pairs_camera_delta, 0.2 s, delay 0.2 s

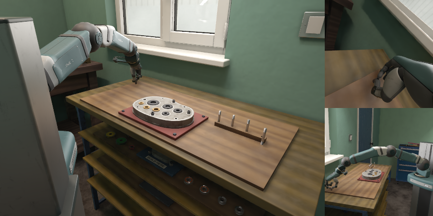R -152 -152 1219, -1 91 41, 26 -40 88, 2, tips 18 34 107, 18 58 108, 7 44 74. Base. Camera 385, 1 -91 -41

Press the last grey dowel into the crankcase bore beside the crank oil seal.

rotation rx=+0.0 ry=+0.1 rz=-0.1 grip=-2 thumb thumb_x=+0 thumb_y=+2 thumb_z=-2 index index_x=+1 index_y=-4 index_z=-2 middle middle_x=+0 middle_y=+0 middle_z=-2 | base forward=+0 left=+0 turn_left=+0.0
